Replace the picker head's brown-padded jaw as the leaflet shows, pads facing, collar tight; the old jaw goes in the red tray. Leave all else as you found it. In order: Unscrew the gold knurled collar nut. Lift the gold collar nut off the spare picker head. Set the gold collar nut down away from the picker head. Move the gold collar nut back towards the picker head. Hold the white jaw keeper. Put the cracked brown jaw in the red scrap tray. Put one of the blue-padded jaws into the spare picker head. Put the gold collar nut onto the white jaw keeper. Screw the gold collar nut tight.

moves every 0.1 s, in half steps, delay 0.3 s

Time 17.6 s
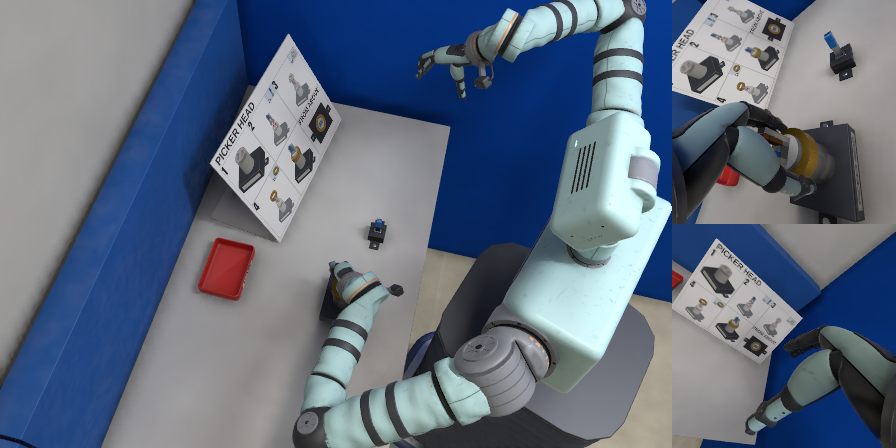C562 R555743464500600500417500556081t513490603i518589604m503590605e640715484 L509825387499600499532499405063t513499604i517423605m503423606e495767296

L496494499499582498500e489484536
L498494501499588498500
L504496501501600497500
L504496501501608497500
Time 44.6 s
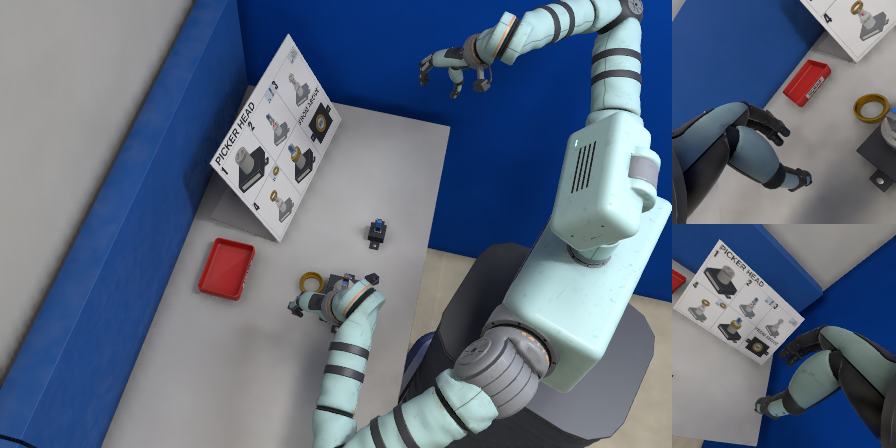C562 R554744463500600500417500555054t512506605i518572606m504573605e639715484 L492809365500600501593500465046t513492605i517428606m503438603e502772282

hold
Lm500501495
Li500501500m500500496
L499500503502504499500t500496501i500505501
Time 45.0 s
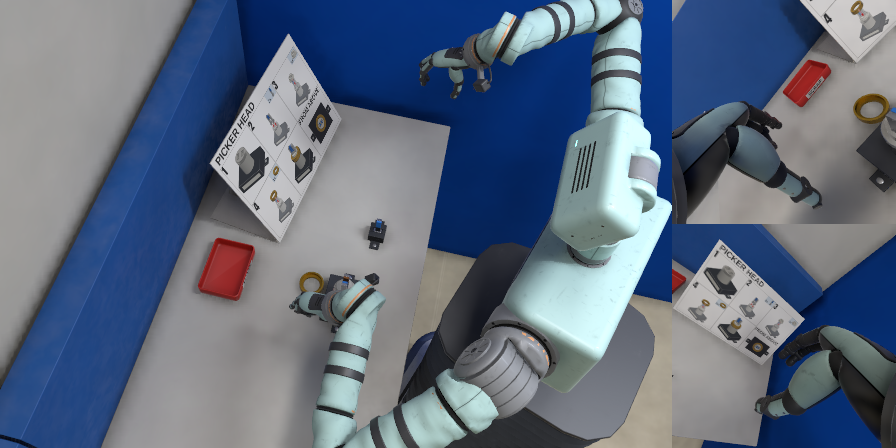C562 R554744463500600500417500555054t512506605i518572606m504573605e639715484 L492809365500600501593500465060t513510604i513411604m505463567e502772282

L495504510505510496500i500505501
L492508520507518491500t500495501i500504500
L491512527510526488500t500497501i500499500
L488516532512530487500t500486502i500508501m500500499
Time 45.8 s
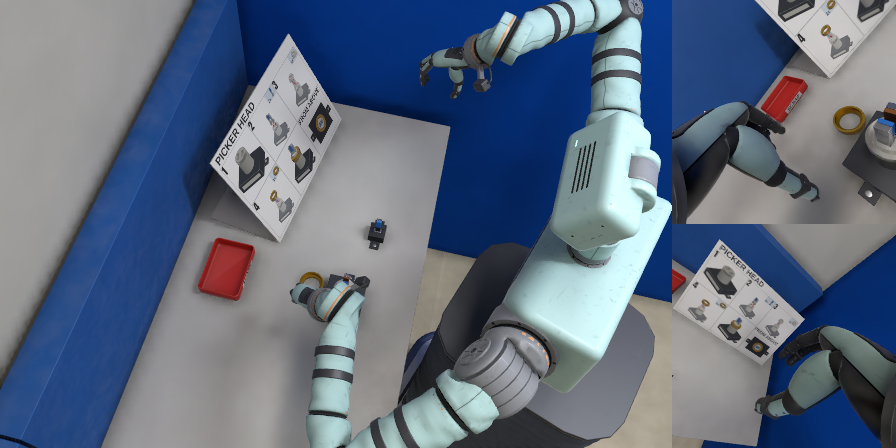C562 R554744463500600500417500555054t512506605i518572606m504573605e639715484 L490813371509599507585496447049t513504605i513420607m505464562e502771281

L487516534514530484500t500489500i500511500m500500499
L487516534514530486500t499516498i499484497m500500502
L487516534514530486500m500500501
L487514534514530486500
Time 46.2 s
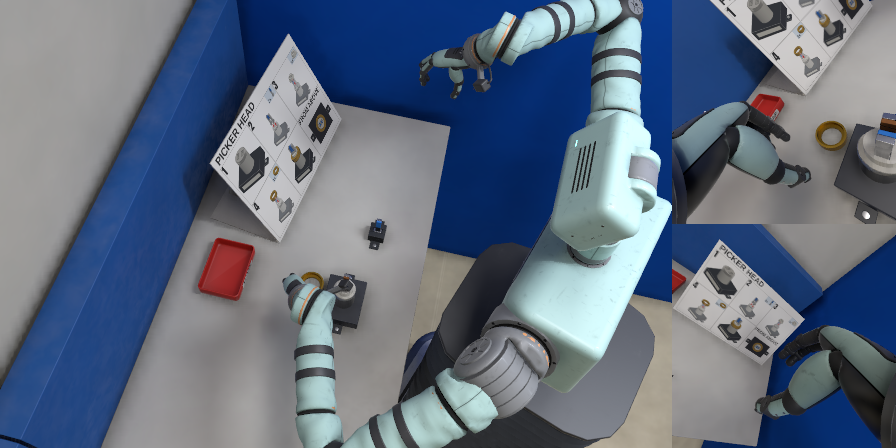C562 R554744463500600500417500555054t512506605i518572606m504573605e639715484 L486817380524596513568492427029t513489606i513432608m505464561e502771283

L487514534514530486500
L488518532514530486500
L492518531514528486500
L498524529514524484500
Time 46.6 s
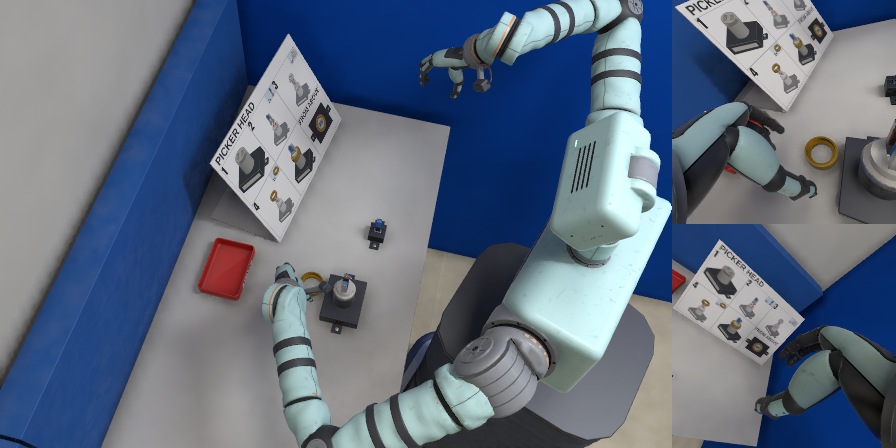C562 R554744463500600500417500555054t512506605i518572606m504573605e639715484 L484821388538591515549494413047t512501604i513419605m505464562e499772289

L503532526513520483500
L516542522510512480500
L526550514509504478500
L528548507507500478500
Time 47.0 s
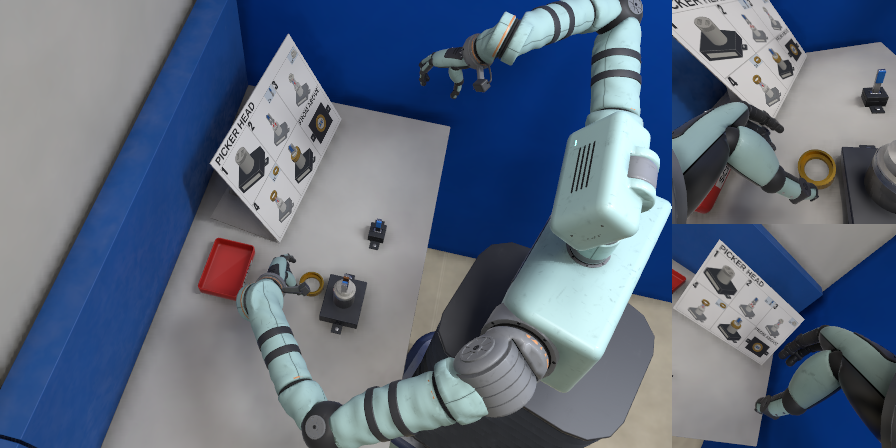C562 R554744463500600500417500555054t512506605i518572606m504573605e639715484 L482825394550585515532498405050t512503604i513418605m505463563e499778301

L525538504504500482500
L516522503502500489500
L506508500
L502500499
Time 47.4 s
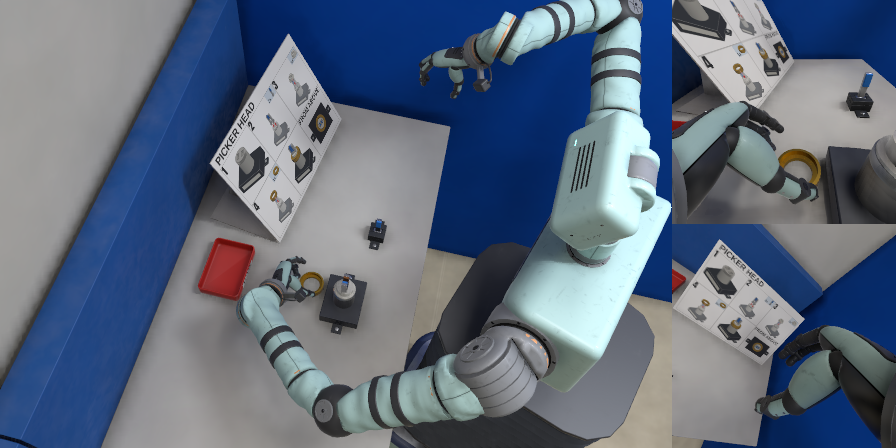C562 R554744463500600500417500555054t512506605i518572606m504573605e639715484 L488837398566573518526500403050t512503604i513418605m505463563e504785310

hold
hold
L501504497
L499516498
L499524498
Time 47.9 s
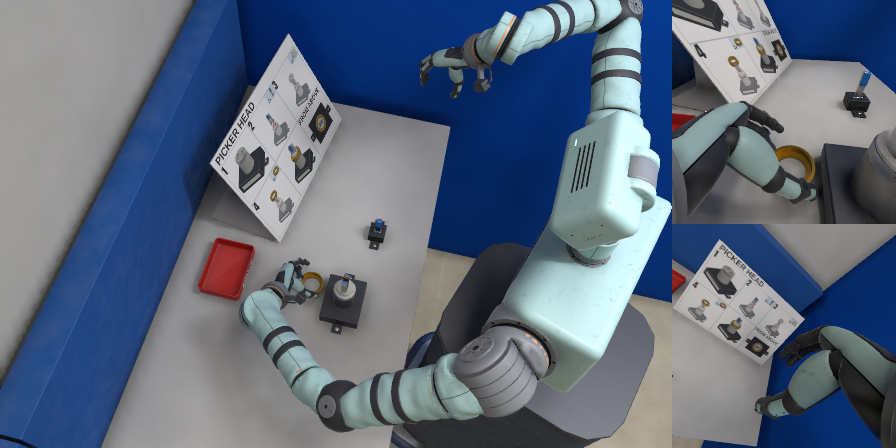C562 R554744463500600500417500555054t512506605i518572606m504573605e639715484 L489839398568571518526500403050t512503604i513418605m505463563e506787312

L499526498
L499520498501498502500
hold
hold
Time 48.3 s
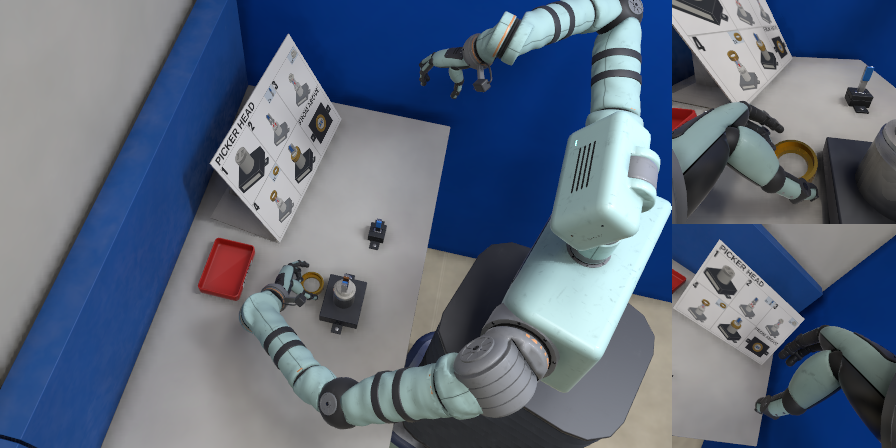C562 R554744463500600500417500555054t512506605i518572606m504573605e639715484 L489843398568571518526500403050t512503604i513418605m505463563e507788314

Lt500498500i500502500
Lt500492500i500508500
Lt500486500i500513500
Lt500495501i500505501m500500499
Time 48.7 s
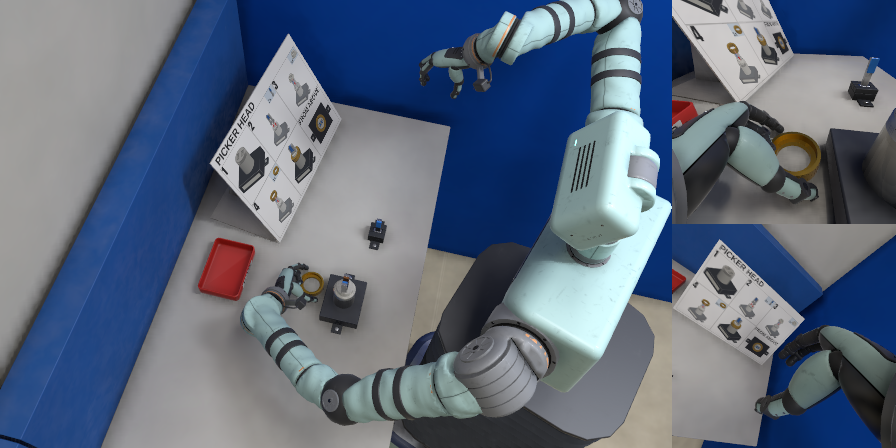C562 R554744463500600500417500555054t512506605i518572606m504573605e639715484 L489845398568571519527500404050t512503604i513418605m505463563e508789316

Lt501491500i501508500m500500498
Lt501490500i501509500m500500497
hold
Lt500490500i500509500m500500497
hold
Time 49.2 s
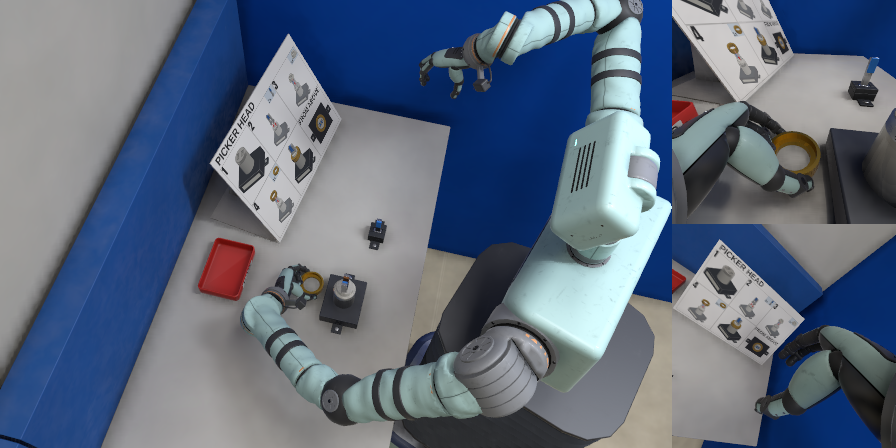C562 R554744463500600500417500555054t512506605i518572606m504573605e639715484 L489845398568571519527500404036t512494605i513428606m505463561e508789316

Lm500500497
hold
hold
Lm500500498
hold
hold
Lm500500498
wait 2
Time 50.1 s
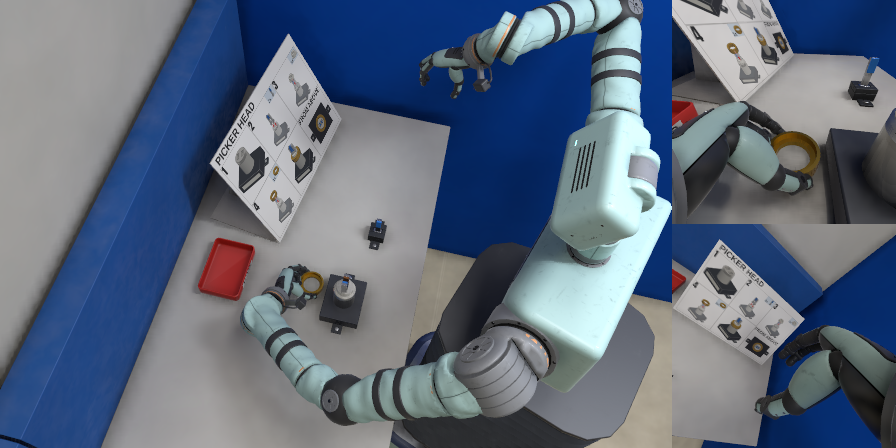C562 R554744463500600500417500555054t512506605i518572606m504573605e639715484 L489845398568571519527500404035t512494605i513428606m505463555e508789316

Lm500499499
L499492498
L497482499
L492472501
L486466503
L483460500
L481458494
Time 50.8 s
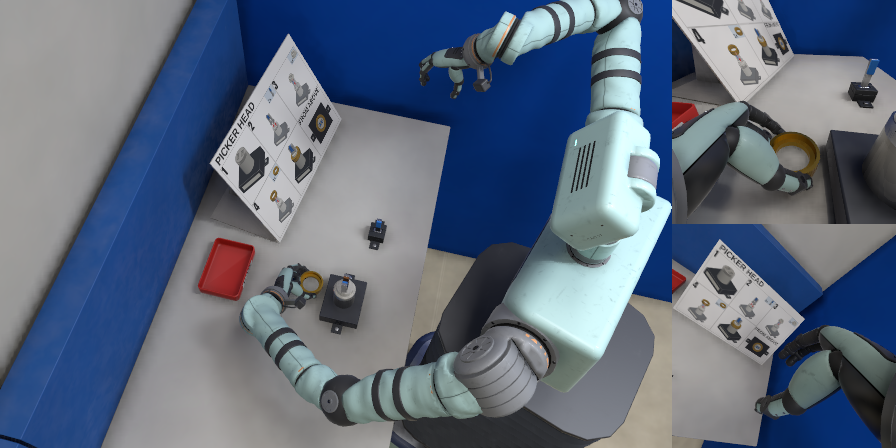C562 R554744463500600500417500555054t512506605i518572606m504573605e639715484 L488844398568571519527500404035t512493605i512428606m505462553e507789315

L484466486498498507500
L490476478493494517500
L495484468489492523500
L495490457487492528500
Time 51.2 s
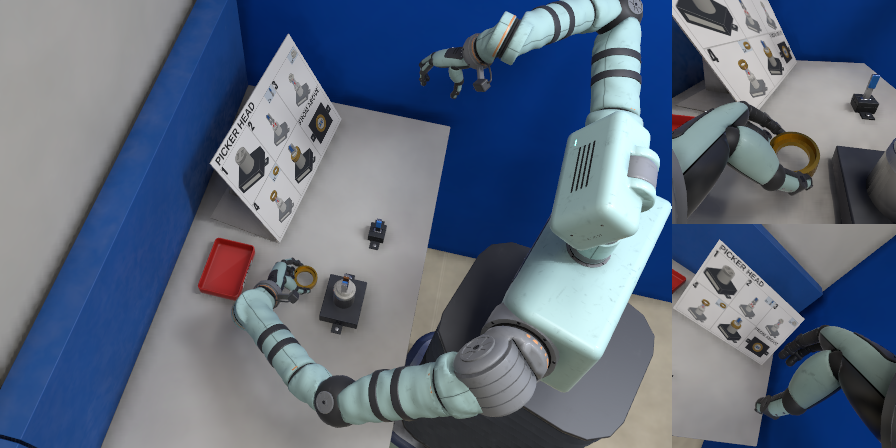C562 R554744463500600500417500555054t512506605i518572606m504573605e639715484 L484837398568571519527500404035t512493605i512428606m505462553e504786314

L496492453487490530500
L498492452487490530500e493470439
L498492452487490530500
L498494452487490530500
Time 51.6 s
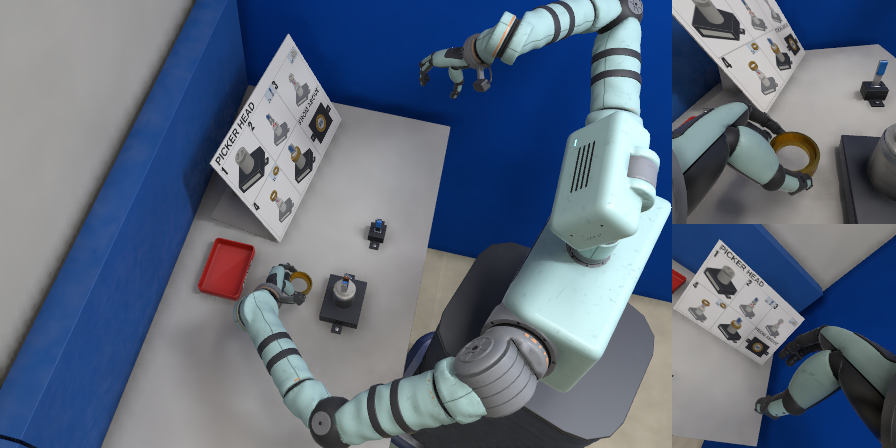C562 R554744463500600500417500555054t512506605i518572606m504573605e639715484 L482834393556581517531498405035t512493605i512428606m505462553e502782302

L498494454487490528500
L496492455487490530500
L498494452486492531500
L498496454486492531500
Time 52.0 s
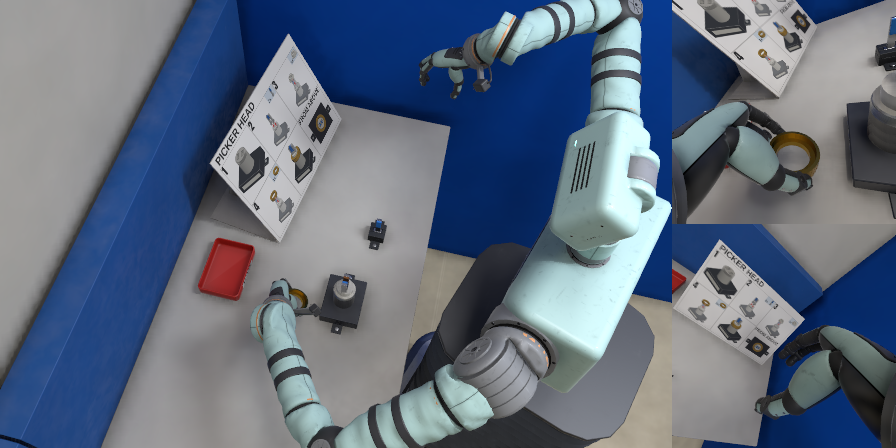C562 R554744463500600500417500555054t512506605i518572606m504573605e639715484 L480834381531594511540497409035t512493605i512428606m505462553e502776288

L498496454486490531500
L498498454486490531500
L500498458485490529500
L502498465482488528500
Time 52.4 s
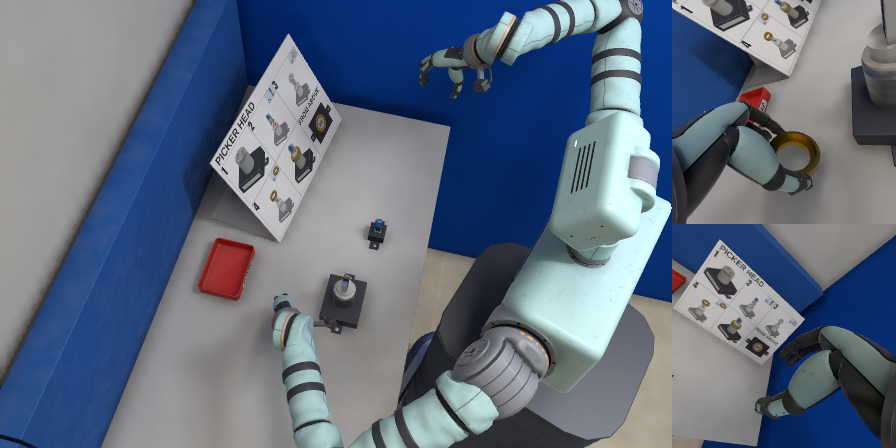C562 R554744463500600500417500555054t512506605i518572606m504573605e639715484 L479833371508600503547498412035t512493605i512428606m505462553e505773280

L502500471478486527500
L502502471477486525500
L502502471479488525500
L504504471477488525500
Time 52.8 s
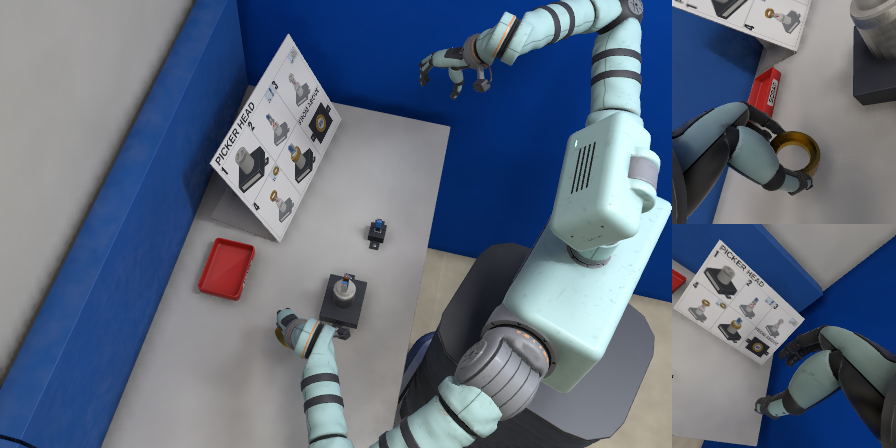C562 R554744463500600500417500555054t512506605i518572606m504573605e639715484 L477833361487599491555500416035t512493605i512428606m505462553e509775274

L504504471477488525500
L504504471477486525500
L504504471477486525500
L502504471477488525500
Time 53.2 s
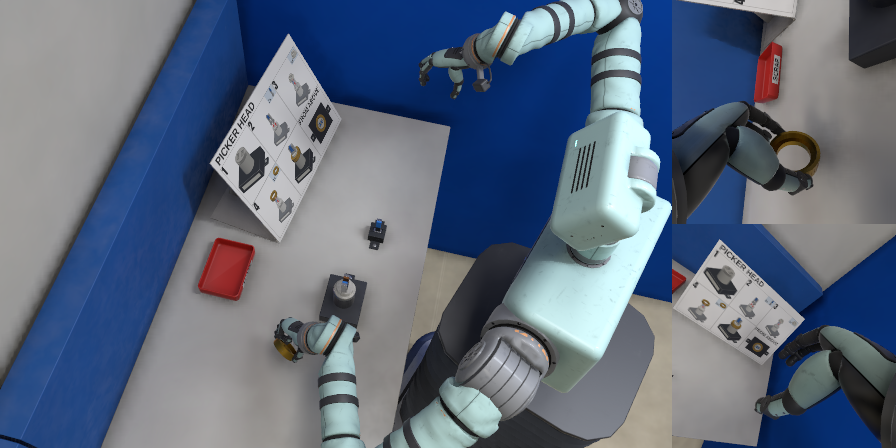C562 R554744463500600500417500555054t512506605i518572606m504573605e639715484 L477834355470592473563498422035t512493605i513428606m505462553e513780275

L504504475480490522500
L503502480483492519500
L503510486490494512500
L502520493e502506510
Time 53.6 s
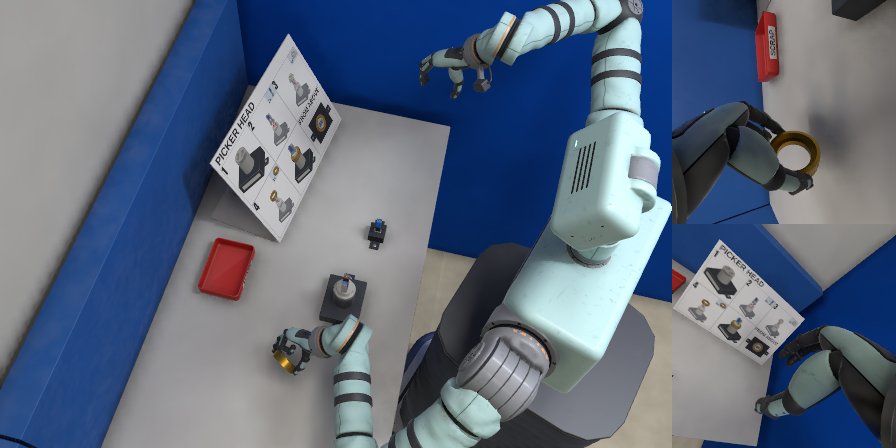C562 R554744463500600500417500555054t512506605i518572606m504573605e639715484 L477835348459581458570499429035t512493605i513428606m505462553e517787277

L502516499
L502506499
L502500499
hold
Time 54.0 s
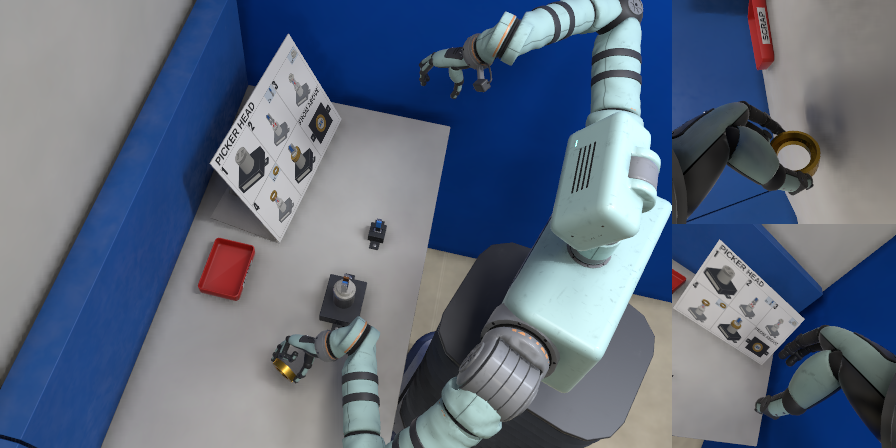C562 R554744463500600500417500555054t512506605i518572606m504573605e639715484 L477837345452571448574500433035t512493605i513428606m505462553e520790279

hold
R495506487500498500500 L502500499
R485520469500494500500 L502508499
R472534451500488500500 L503508501502500499500
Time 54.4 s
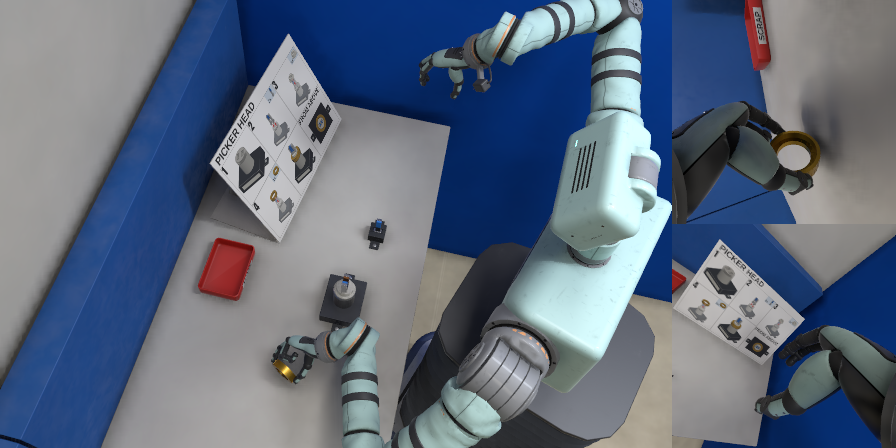C562 R554744463500600500417500555054t512506605i518572606m504573605e639715484 L477839345452571448574500433035t512493605i513428606m505462553e520790279

R461546433500484500500 L503502503507500495500
R456552425500484500500 L506496506511500490500
R457554422500484500500 L509494507514500486500
R456556420501482502500 L512496509516500486500
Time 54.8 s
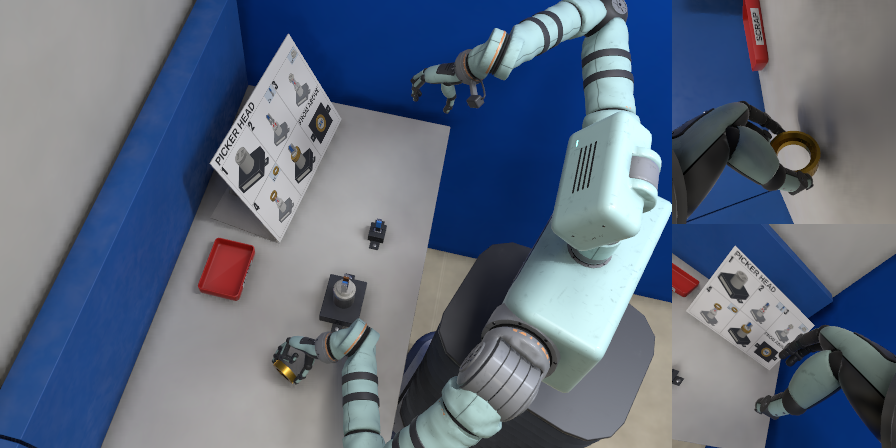C562 R550750455500600500413500550054t512506605i518572606m504573605e633717486 L477840345453572449574501433035t512493605i513428606m505462553e520791279

R457556422501482502500 L512498509516500486500
R457554422498482501500 L512500509516500486500
R457554422498482501500e414556474 L510502509516500486500e492486490
R457556422501482502500 L509506507516500486500
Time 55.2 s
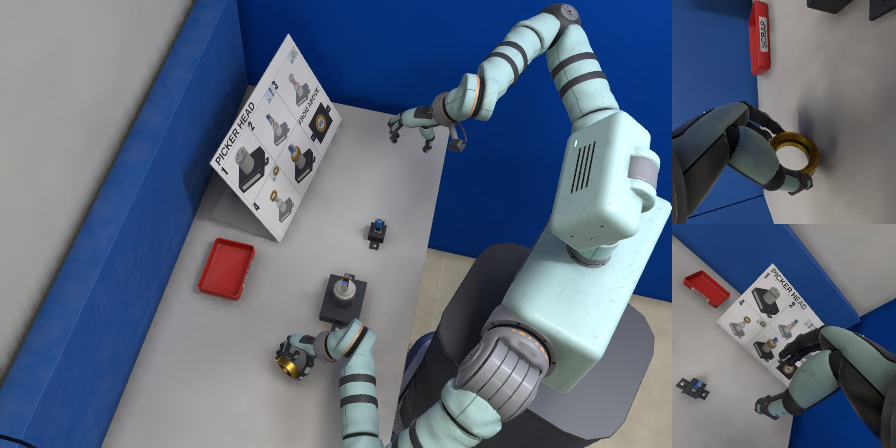C562 R539763438500600500408500538054t512506605i518573606m504573605e613724486 L479840347461581457574500433035t512493605i512428606m505462553e520789278

R455558423501482502500 L509510507517500483500t505490500i502510500
R454556425498482501500 L508514505517500483500
R454556425498482501500 L504512505518500485500t503489499i501509499
R458556424499482503500 L503510503515500488500t499503500i499496500m500501509
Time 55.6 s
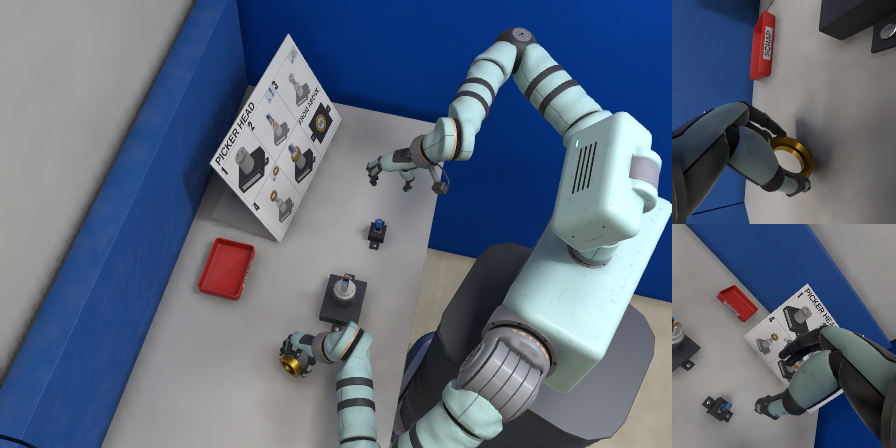C562 R531774423500600501404500527054t512506605i518573606m504573605e593735480 L481841349468589466574501433036t509494605i512429606m505462552e519787275

R461552427501484502500 L504508501511500490500i499494500
R478530457501490502500 L504502501506500494500
Lm500500503
hold
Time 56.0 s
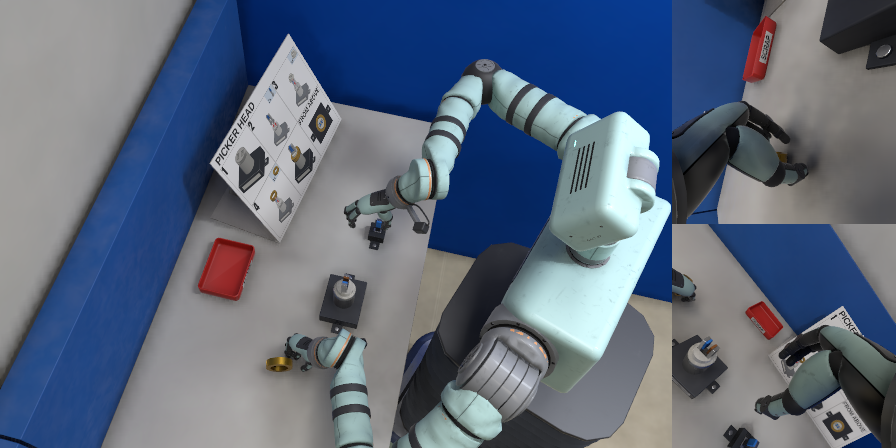C562 R519789404501600500401501513054t512506605i518573606m504573605e579747469 L482845351480595478574500433021t513484604i513437605m505463557e519785273

R505498502500500500500
R502498499
hold
R502496499
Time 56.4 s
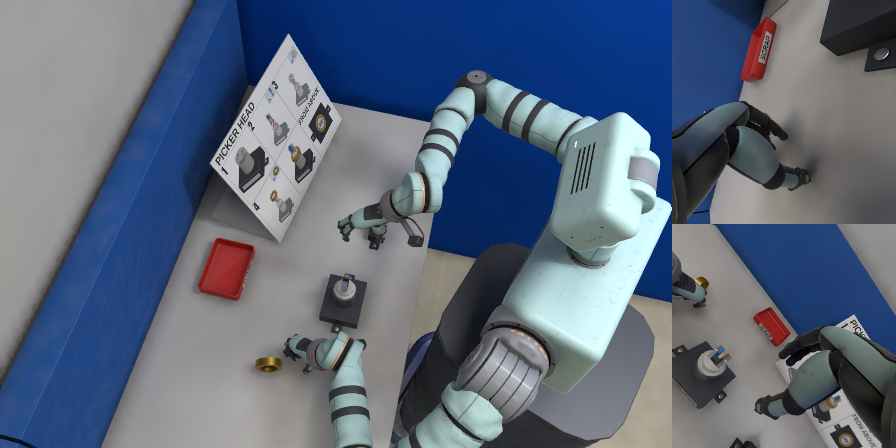C562 R517791401500600501400500510054t512506605i518573606m504573605e575750465 L482845351482596480574500433028t513489605i513433605m505464562e518784272

hold
hold
hold
hold
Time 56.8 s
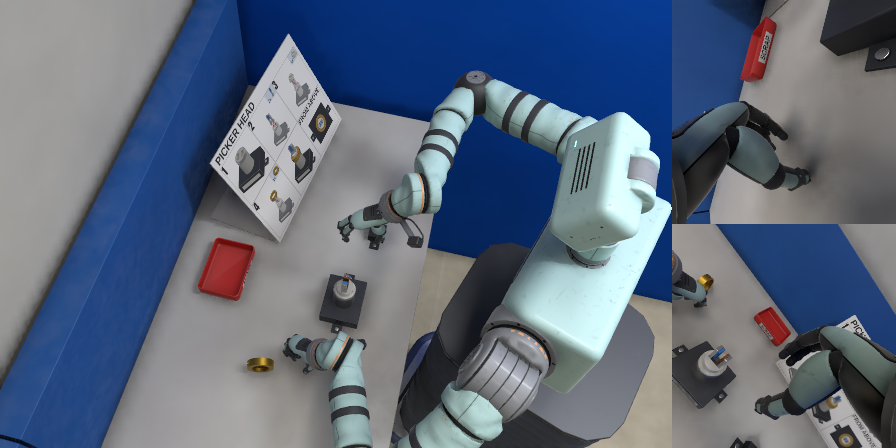C562 R517791400501600501400500510054t512506605i518573606m504573605e575750464 L482845351482596480574500433028t512489605i513433605m505464562e518784272

hold
hold
hold
hold
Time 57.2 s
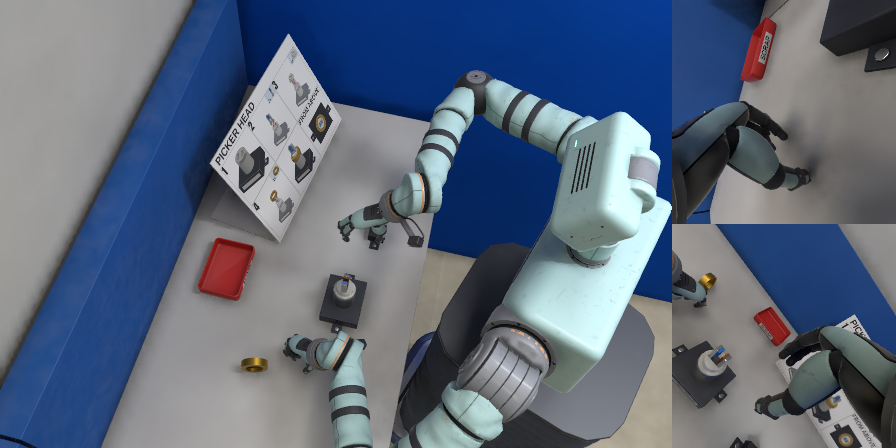C562 R517791400501600501400500510054t512506605i518573606m504573605e575750464 L482845351482596480574500433028t512489605i513433605m505464562e518784272

hold
hold
hold
hold
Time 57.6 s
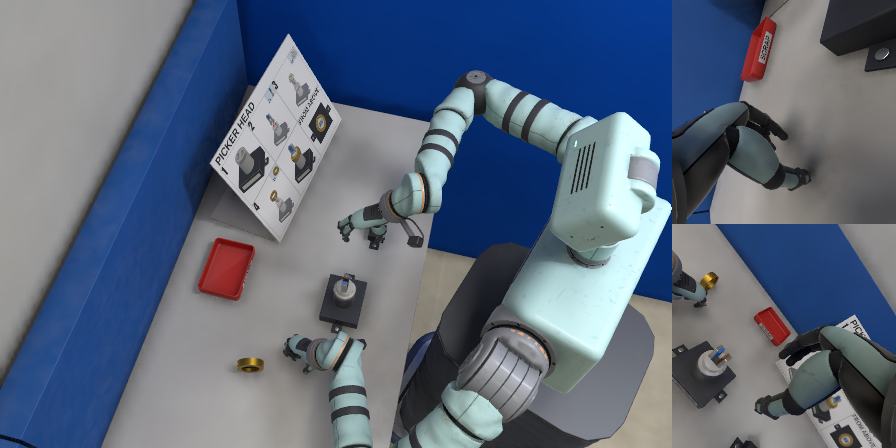C562 R517791400501600501400500510054t512506605i518573606m504573605e575750464 L482845351482596480574500433028t512489605i513433605m505464562e518784272

hold
hold
L503472501t500501500i500499500
L502448499t500507500i500493500
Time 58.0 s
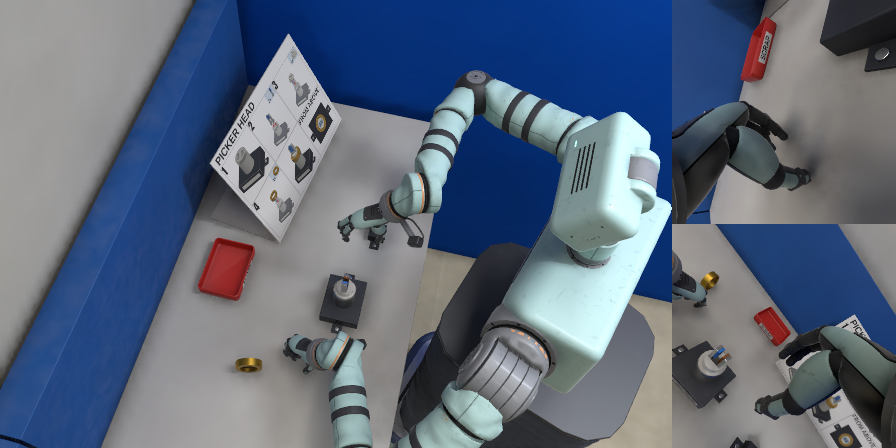C562 R517791400501600501400500510054t512506605i518573606m504573605e575750464 L482845351482596480574500433028t512489605i513433605m505464562e518784272

L494444496506494498500t500512500i500488500
L487450492511488496500t500515500i500485500
L481464490517480494500
L481476488523476492500
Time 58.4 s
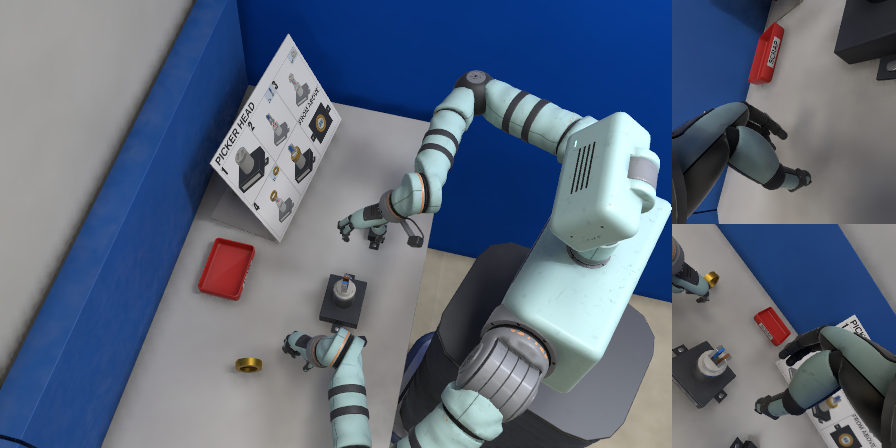C562 R517791400501600501400500510054t512506605i518573606m504573605e575750464 L482840351482596480574500433030t512490605i513431605m505464562e518782271

L480482486524474491500
L478484487524474491500
L478486487523474492500
L477486485523474494500e507490485
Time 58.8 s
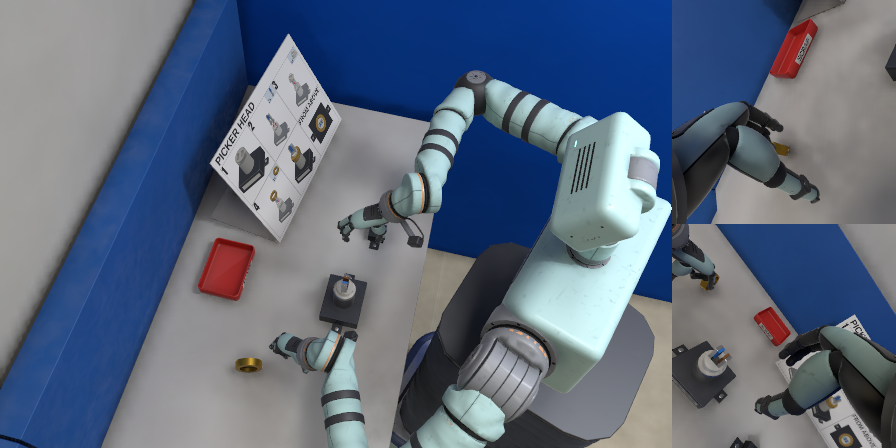C562 R517791400501600501400500510054t512506605i518573606m504573605e575750464 L478832349490599492584505446052t512505605i512416605m505464562e518779267

L477486485523474494500e507490485
L476484485524476491500e510498488
L477486485524474491500e513502489
L478486487523474492500
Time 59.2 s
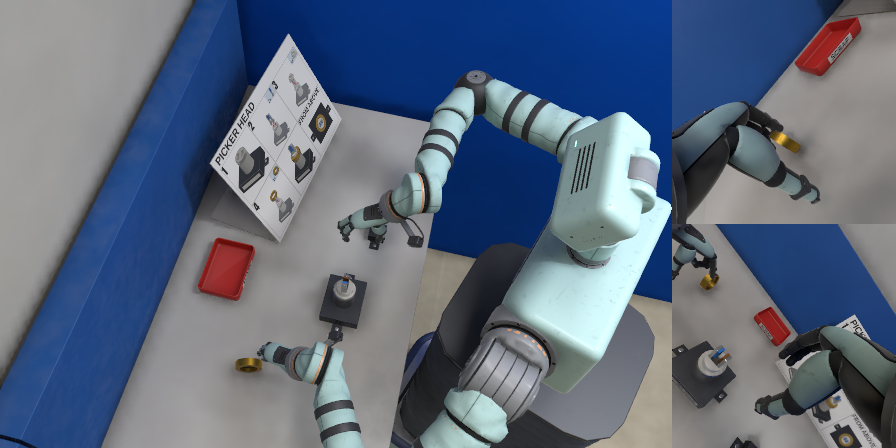C562 R517791400501600501400500510054t512506605i518573606m504573605e575750464 L473829346496600509593507465053t512505605i512416605m505464562e520777264

L478488487523474492500
L479490488525474493500
L481496490525476493500
L481500494525478493500
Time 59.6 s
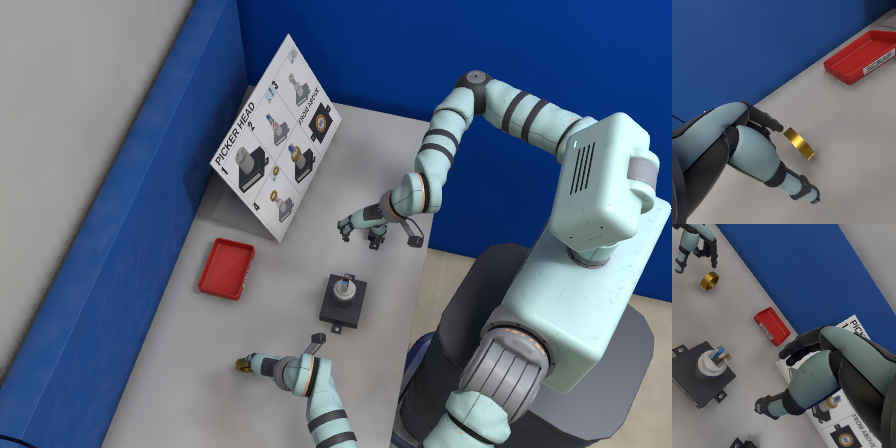C562 R517791400500600501400500510054t512506605i518573606m504573605e575750464 L467827343500596527599505485053t512505605i512416605m505464562e522776261

L480510497528488496500
L477518500534496500500
L478524504535498502500
L483530506533500503500
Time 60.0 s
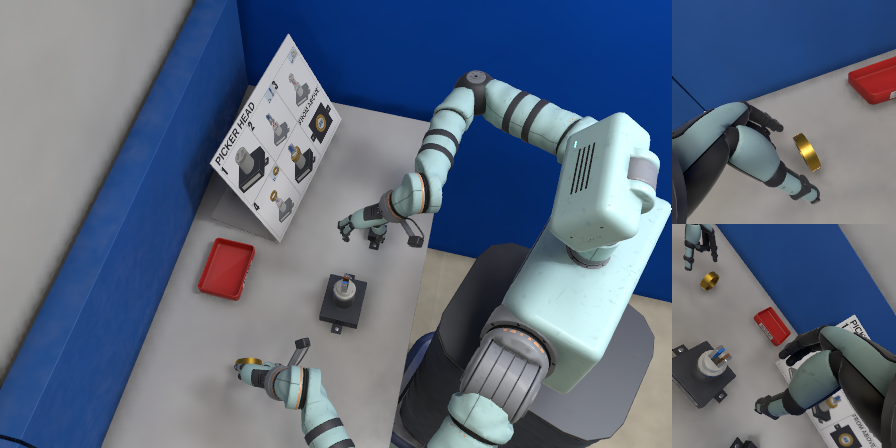C562 R517791400501600501400500510054t512506605i518573606m504573605e575750464 L463826342499591543600500501053t512505605i512416605m505464562e526779260

L488524507527500503500
L491516505520500501500
L497506503
L501500502503500501500
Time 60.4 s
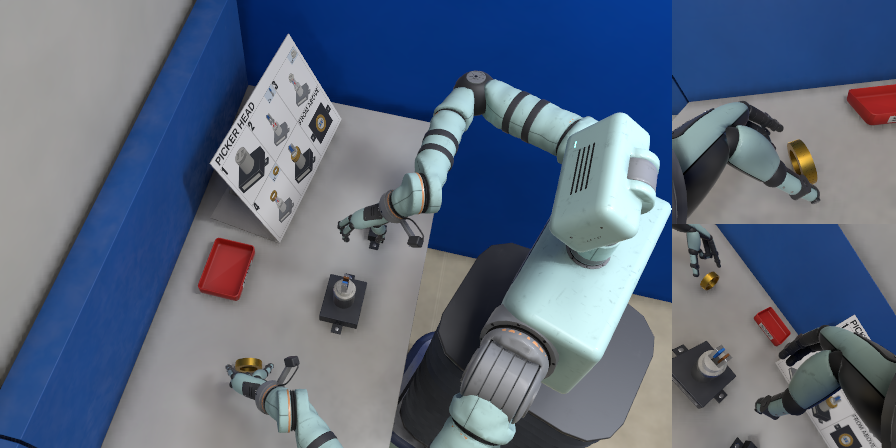C562 R517791400501600501400500510054t512506605i518573606m504573605e575750464 L457833343498575566600500503053t512505605i513416605m505464562e529783261

hold
hold
hold
hold
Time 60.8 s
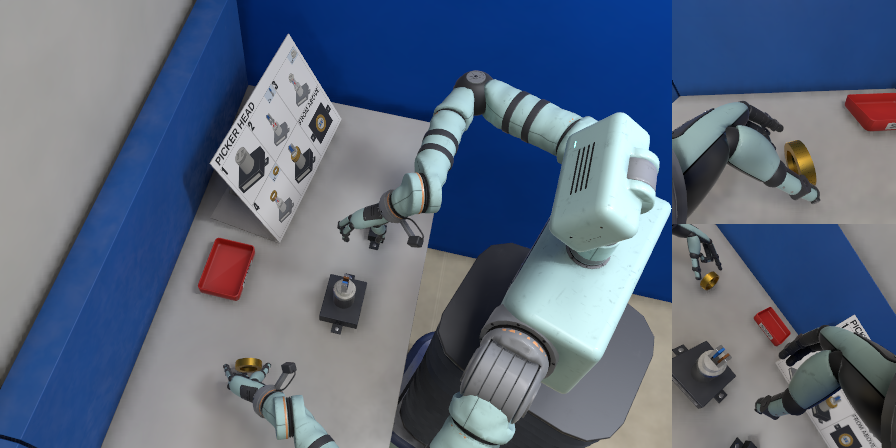C562 R517791400501600501400500510054t512506605i518573606m504573605e575750464 L456834344498571570600500503053t512505605i513416605m505464562e530784262

hold
L505496502
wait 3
L501508504
L501520508
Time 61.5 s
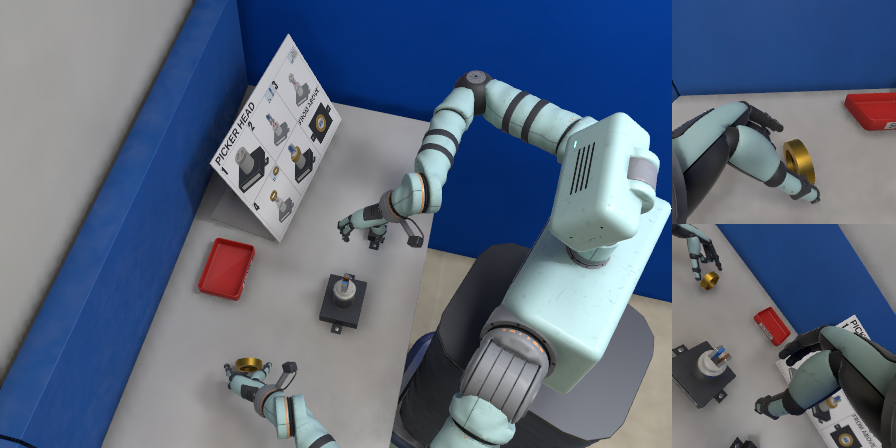C562 R517791400501600501400500510054t512506605i518573606m504573605e575750464 L456834344498571570600500503053t512505605i513416605m505464562e530785262

L502524510
L502522510502500499500
L501512508
hold
